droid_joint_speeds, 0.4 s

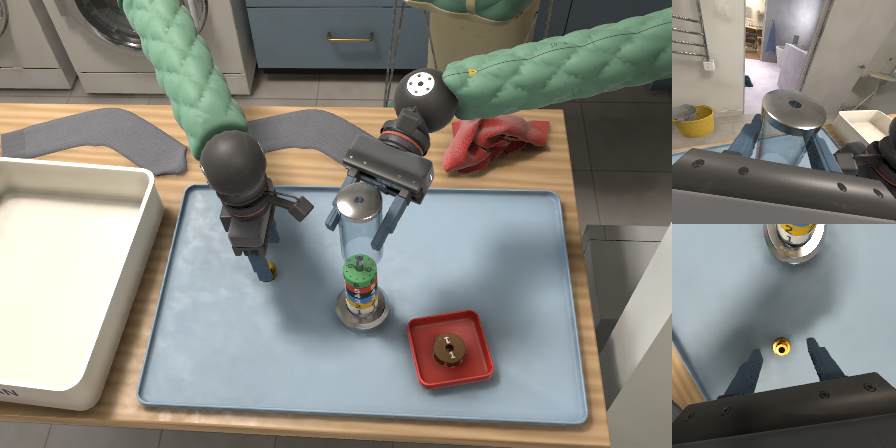R joints 102 22 -104 75 -74 78 -59, 935 -24 70, 2 11 -99, 94 33 6, 62. L joints 114 41 -114 108 24 -56 -84, 943 135 238, 96 -8 -26, -9 -100 0, 57. Torso joints 507. Camera 1428 386 1023, -50 -29 -82, -42 90 -6

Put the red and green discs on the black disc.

[0.02, -0.05, -0.07, -0.05, -0.06, 0.16, -0.14, 0.44, -0.11, -0.01, 0.00, 0.00, -0.14, -0.02, 0.07, 0.57, 0.000]
